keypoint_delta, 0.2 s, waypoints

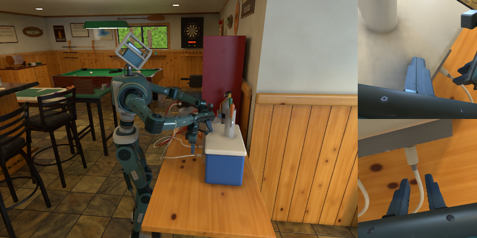R 80 660 1188, 1 100 1, -13 1 -99, 26. L 196 560 1267, 26 62 -74, -94 0 -33, 0. Base. Camera 1605, 0 36 93, 100 1 0

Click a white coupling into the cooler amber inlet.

R508534499500500505498501496 L501502499499502502499502502 B500500500
